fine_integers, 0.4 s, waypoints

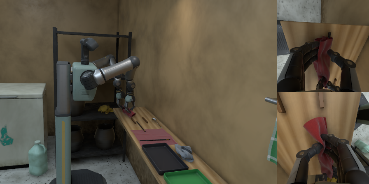R 449 34 42, 0 0 -100, -100 2 0, 0, tips 0 -5 143, 23 3 145, 0 12 148, -23 4 145. L 432 190 41, 31 0 -95, 95 -2 31, 23, tips 0 21 144, 23 -18 147, 0 -20 146, -23 -20 146. Base. Camera -91 -1903 691, 29 93 -23, 96 -29 6
44852,3401,4244,22001,-22345,-4,0,0,-547,14348,2303,306,14494,0,1219,14784,-2303,402,14499,43185,19044,4070,20688,20338,3275,2327,0,2124,14448,2303,-1826,14654,0,-1973,14632,-2303,-2028,14610,0,0,0

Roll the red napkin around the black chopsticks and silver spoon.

44850,3399,4255,22002,-22344,-2,0,0,72,14059,2303,340,14481,0,327,14452,-2303,417,14472,43394,19021,4016,20689,20335,3273,1376,0,1614,14447,2303,-1246,14652,0,-1460,14632,-2303,-1518,14610,5,1,0
